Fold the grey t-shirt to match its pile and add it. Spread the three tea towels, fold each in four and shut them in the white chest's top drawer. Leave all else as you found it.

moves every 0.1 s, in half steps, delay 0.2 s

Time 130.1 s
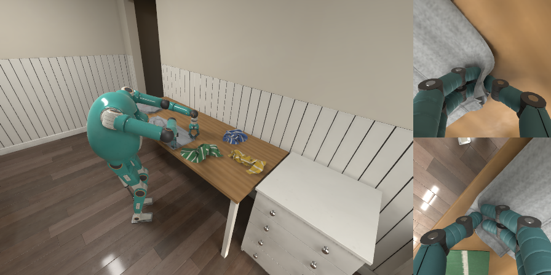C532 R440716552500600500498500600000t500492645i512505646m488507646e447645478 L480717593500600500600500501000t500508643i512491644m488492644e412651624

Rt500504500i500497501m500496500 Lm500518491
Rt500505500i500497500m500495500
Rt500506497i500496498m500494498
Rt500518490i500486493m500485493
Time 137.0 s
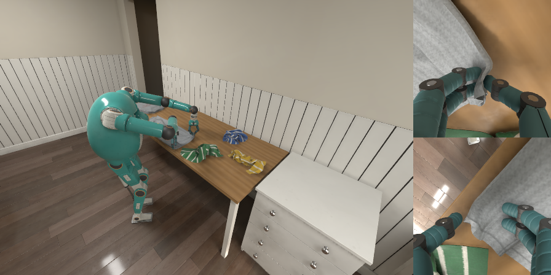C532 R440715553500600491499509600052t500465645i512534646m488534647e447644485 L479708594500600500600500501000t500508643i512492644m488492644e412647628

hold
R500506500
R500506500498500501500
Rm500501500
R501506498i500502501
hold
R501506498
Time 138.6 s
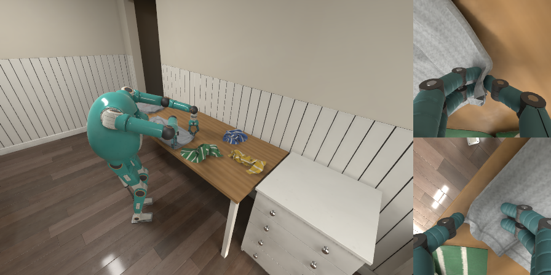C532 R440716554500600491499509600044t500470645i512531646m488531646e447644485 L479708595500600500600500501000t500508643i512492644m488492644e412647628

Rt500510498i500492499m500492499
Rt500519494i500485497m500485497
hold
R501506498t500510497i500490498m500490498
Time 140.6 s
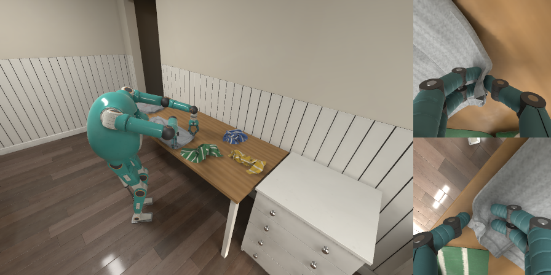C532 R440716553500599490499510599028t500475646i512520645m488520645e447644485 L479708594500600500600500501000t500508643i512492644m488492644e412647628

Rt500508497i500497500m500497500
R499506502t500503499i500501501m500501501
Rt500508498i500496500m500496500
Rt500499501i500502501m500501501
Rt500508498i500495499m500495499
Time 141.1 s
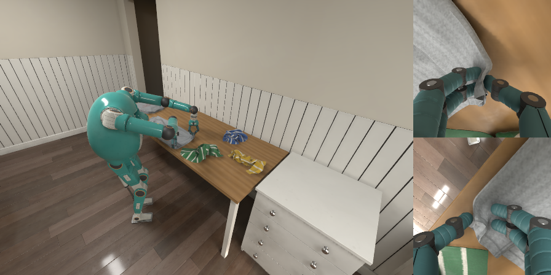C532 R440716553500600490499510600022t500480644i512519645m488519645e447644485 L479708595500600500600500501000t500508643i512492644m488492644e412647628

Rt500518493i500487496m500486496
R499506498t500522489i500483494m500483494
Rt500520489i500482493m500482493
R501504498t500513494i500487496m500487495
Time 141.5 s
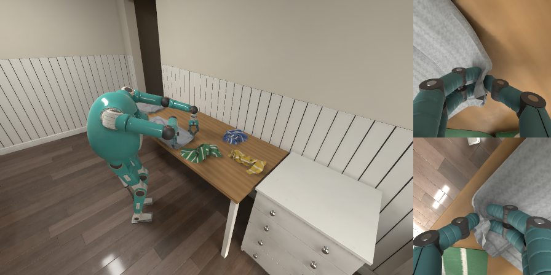C532 R440717553500599490499510599000t500494639i512510643m488510643e447645485 L479708594500600500600500501000t500508643i512492644m488492644e412647628

Rt500510496i500491497m500489496
R501506498t500508498i500492498m500491498
Rt500505498i500494498m500493498
Rt500503500i500496499m500495499
R501508498t500509496i500492497m500490497
Rt500510495i500490496m500489496
Rt500518490i500485493m500483493
Rt500519489i500483493m500482492
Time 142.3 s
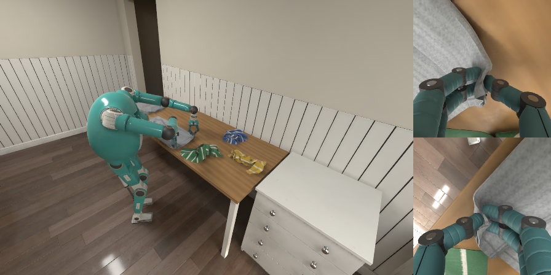C532 R440717553500600490498510599000t500494641i512508644m488509644e446645485 L479708594500600500600500501000t500508643i512492644m488492644e412647628

R501506496t500520488i500483492
Rm500481492
Ri500483492
Rm500481491
Rt500520488
hold
R501500498500500500500i500482491
R501498498502500501500
R499496498t500521487
R497488497504500499500
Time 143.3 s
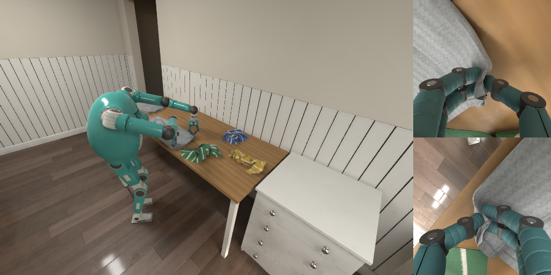C532 R440716553500600491498509600000t500495641i512507644m488508644e447645485 L479708594500600500600500501000t500508643i512492644m488492644e412647628

R497482497506500500500m500481491
R499480498508500500500
R498480499508500500500
R496480499506500500500
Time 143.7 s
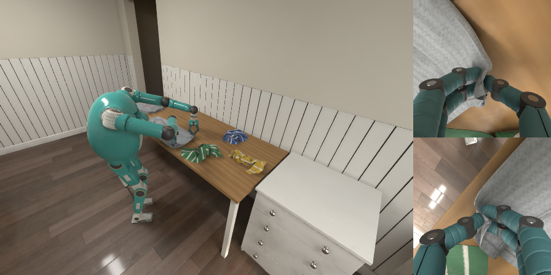C532 R439714553500600494498506600000t500495641i512507644m488508644e447644483 L479708594500600500600500501000t500508643i512492644m488492644e412647628

R499482498504502501500
R498486499504500501500
R498492499
hold
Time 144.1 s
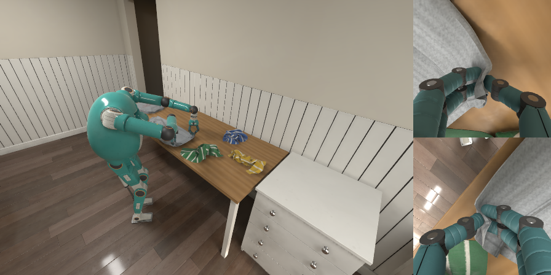C532 R439709553500600499499501600000t500495642i512507644m488508645e447642479 L479708594500600500600500501000t500508643i512492644m488492644e412647628

hold
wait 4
R497488503500498500500 L495490503500502500500
R493476509500496500500 L490476507500506500500
R489464516502492501500 L486464513498508499500
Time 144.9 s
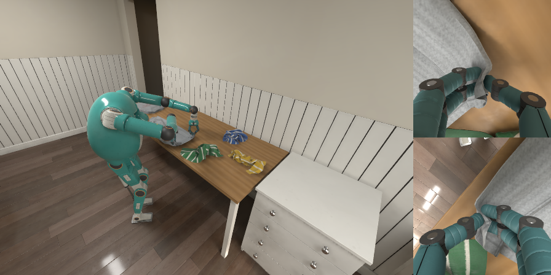C532 R439709553500600499498501600000t500495642i512507644m488508645e447642478 L479708594500600500600500501000t500508643i512492644m488492644e412647628

R484458518502490501500 L481460515498508499500
R481452522500490500500 L479454517500510500500
R479450523499488502500 L477452521500512500500
R476448524499486502500 L475450522500514500500
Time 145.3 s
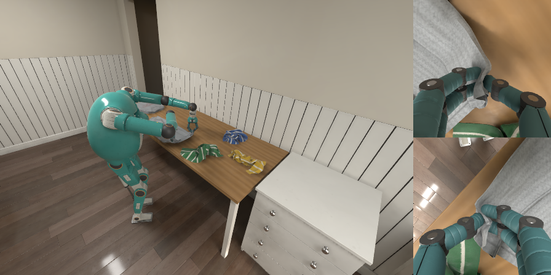C532 R437702555500600500493500600000t500495642i512506644m488508645e448638481 L476701597500600499600500496000t500508643i512492644m488492644e410645633

R476450524500486500500 L474450524500516500500
R474450526500484500500 L474450524500516500500
R474452526500484500500 L474452526500516500500
R473452528500484500500 L471454527500518500500
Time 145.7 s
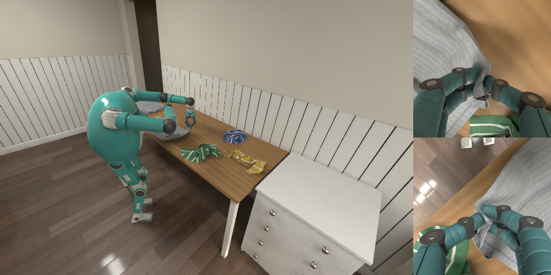C532 R431689561500600500482500598000t500495641i512506644m488508645e449631489 L470689602501600500599499485000t500508643i512492644m488492644e406639643

R471456529500482500500 L471454529499518502500
R470458531500478500500 L468458530499522502500e477466535
R468460532500474500500 L468460530500526500500e473460536
R468464530499474502500 L468466530500524500500
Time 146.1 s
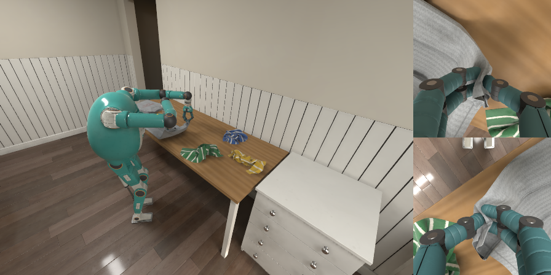C532 R425679567500600500469500595000t500495641i512506644m488507645e448625497 L464679608500600499596500472000t500507643i512492644m488492644e401633650

R473470528500478500500 L472470525500522500500
R479480521500484500500 L477482521502518501500
R485484515500488500500 L485484516500512500500e485480516
R491492508 L493490509500506500500
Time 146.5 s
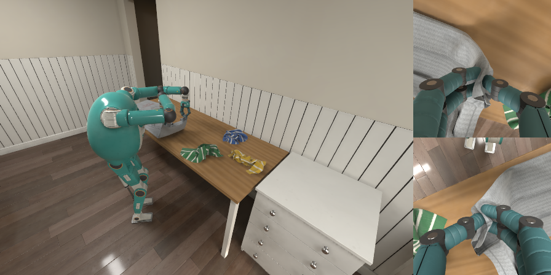C532 R419673573500600500454500589000t500495641i512506644m488507644e447622503 L458673614501600499590499457000t500507643i512492644m488492644e397629655

hold
hold
L500500500
hold
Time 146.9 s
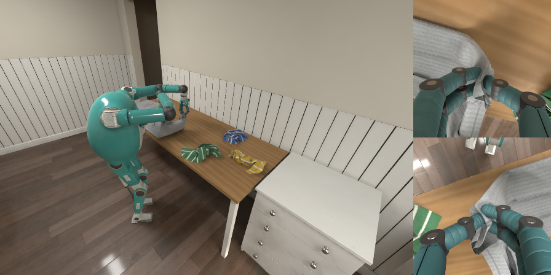C532 R417670575500600500449500586000t500495641i512506644m488507644e446621506 L456671616501600500587499451000t500507643i512492644m488492644e395626657

hold
B499502500
B497505500
B494510500
B491514500
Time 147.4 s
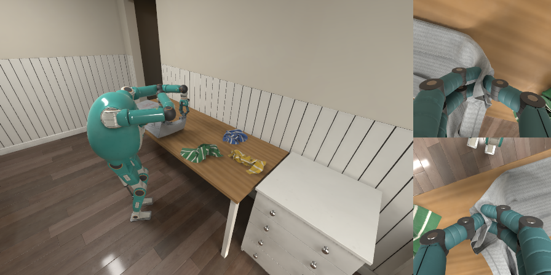C532 R417671575500600500449500586000t500495641i512506644m488507644e446621506 L456671616500600500587500451000t500507643i512492644m488492644e395626657

B488518500
B486522500
B484525500
B482528500
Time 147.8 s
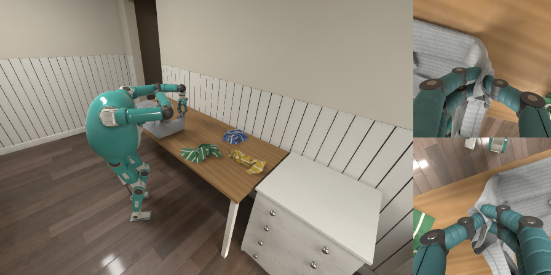C532 R410670582500600500449500586000t500495641i512506644m488507644e439621513 L449671623500600500587500451000t500507643i512492644m488492644e388626664

Lm500519491 B480531501
B479533501
B478535500
B477537500
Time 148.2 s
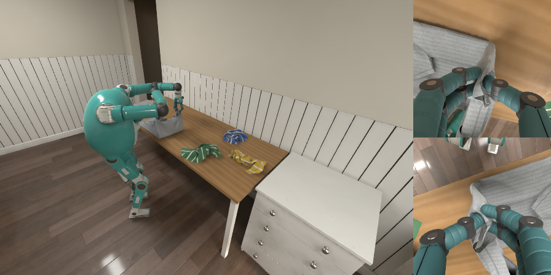C532 R400671591500600500449500586000t500495641i512506644m488507644e431621521 L439671632500600500587500452000t500507643i512492644m488492644e380626672

B476537500
B476538500
B476538500
B476538501
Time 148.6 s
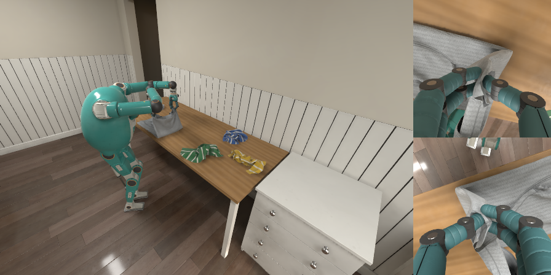C532 R387671605500600500449500586000t500495641i512506644m488507644e417621534 L426671646500600500587500452000t500507643i512492644m488492644e366626685

B476536501
B477535500
B479533500
B481531500
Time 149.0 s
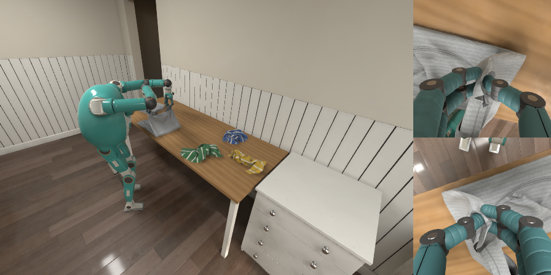C532 R371671620500600500449500586000t500495641i512506644m488507644e400621551 L410671661501600500588499452000t500507643i512492644m488492644e349626702

B482529500
B484526500
B486522500
B488518500
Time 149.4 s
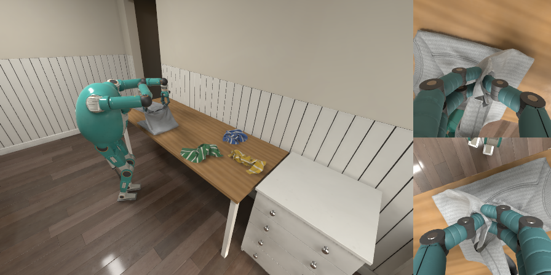C532 R361671629500600500449500586000t500495641i512506644m488507644e392621559 L401671671500600500588500452000t500507643i512492644m488492644e340626710

B490514500
B493511500
B496507500
hold
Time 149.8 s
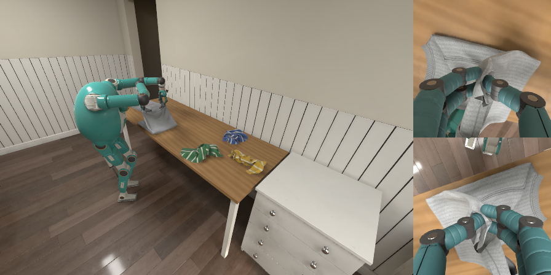C532 R355671636500600500449500586000t500495641i512506644m488507644e385621566 L394671677501600500588499452000t500507643i512492644m488492644e333626717

hold
hold
hold
hold
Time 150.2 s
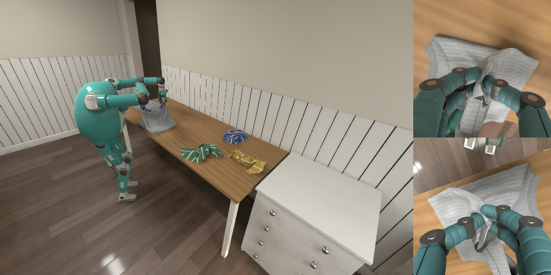C532 R354671636500600500449500586000t500495641i512506644m488507644e383621567 L393671677500600500588500452000t500507643i512492644m488492644e332626718

hold
hold
hold
hold
L500500500
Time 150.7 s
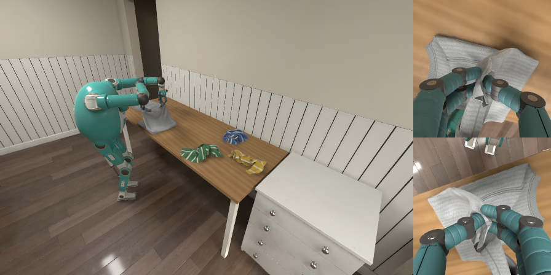C532 R354671636500600500449500586000t500495641i512506644m488507644e383621567 L393671677500600500588500452000t500507643i512492644m488492644e332626718

R502500499 L502500499 B499501500
R506500495 L506500495 B499502500
R506500493 L506500493 B498504500
R507500492 L508500494 B497505500
R509500492 L509500492 B496506500
R512498489 L510498488 B496507500
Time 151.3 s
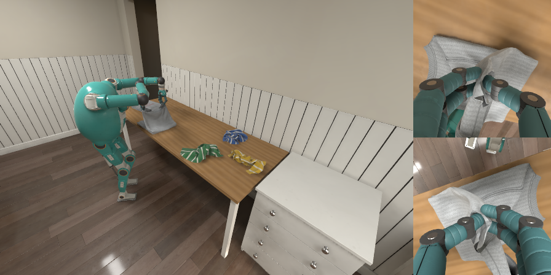C532 R354671636500600500449500586000t500495641i512506644m488507644e383621567 L394671677500600500588500452000t500507643i512492644m488492644e332626718

R515500485 L513498485 B495508500
R515500485 L517500486 B494509500
R515500484 L517502484 B493510500
R518500482 L518500482 B493511501
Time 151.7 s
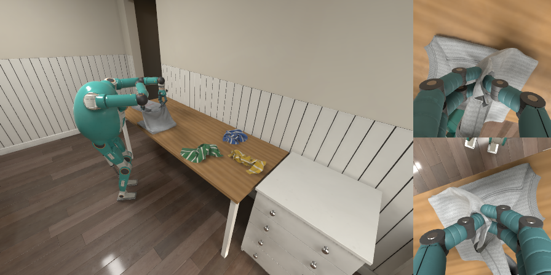C532 R355671636500600500449500586000t500495641i512506644m488507644e381621566 L394671677500600500588500452000t500507643i512492644m488492644e332626718

R518500480 L518500480 B493512501
R520500481 L520500481 B493513500
R523500480 L523500480 B492513500
R523500479 L523500479 B492513500
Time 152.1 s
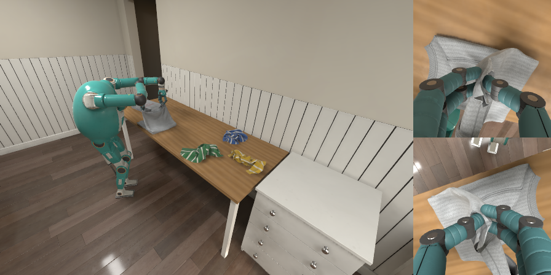C532 R354670637500600500449500586000t500495641i512506644m488507644e378621565 L393671678500600500588500452000t500507643i512492644m488492644e332626719

R521500477 L521498477 B491514500
R522500475 L523500478 B491514500
R523500478 L523500478 B491514500
R523500478 L524500476 B491514500
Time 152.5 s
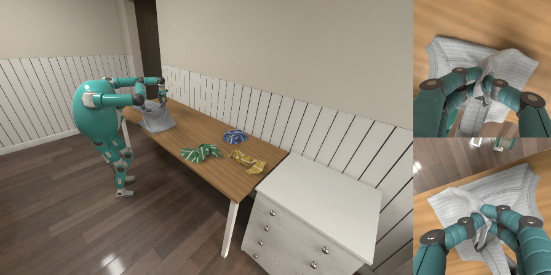C532 R354670637500600500449500586000t500495641i512506644m488507644e375622565 L393671678500600500588500452000t500507643i512492644m488492644e331626718

R523500478 L524500476 B491514500
R523500478 L523500478 B492514501
R523498478 L523498479 B492514501
R521500479 L522500481 B492513500
